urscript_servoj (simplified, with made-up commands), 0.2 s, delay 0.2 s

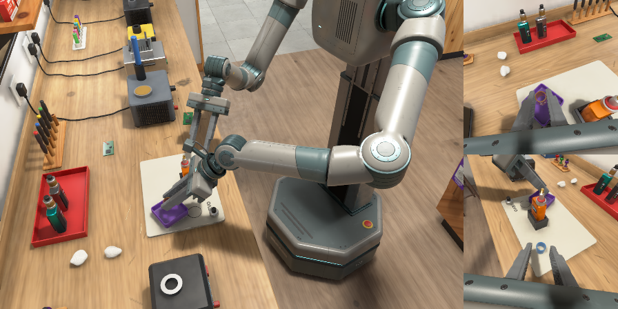R joints 23 8 -27 116 -158 86 0, 633 -11 58, 56 44 -71, 62 -79 0, 40. L joints 66 37 -79 87 -127 43 27, 806 144 66, 61 -37 -70, -52 -86 0, 24. Torso joints 812. Base. Camera 967 819 881, -34 -63 -70, -86 51 -4
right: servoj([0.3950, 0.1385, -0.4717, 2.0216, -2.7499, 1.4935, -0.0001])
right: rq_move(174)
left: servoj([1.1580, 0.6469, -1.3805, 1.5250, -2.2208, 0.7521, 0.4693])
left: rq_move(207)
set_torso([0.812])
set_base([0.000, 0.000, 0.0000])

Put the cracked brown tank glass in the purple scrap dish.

right: servoj([0.3972, 0.1300, -0.4830, 1.9551, -2.7522, 1.4362, -0.0235])
left: servoj([1.1398, 0.6359, -1.4041, 1.4944, -2.2393, 0.7106, 0.4753])
left: rq_move(255)
set_base([0.000, 0.000, 0.0001])
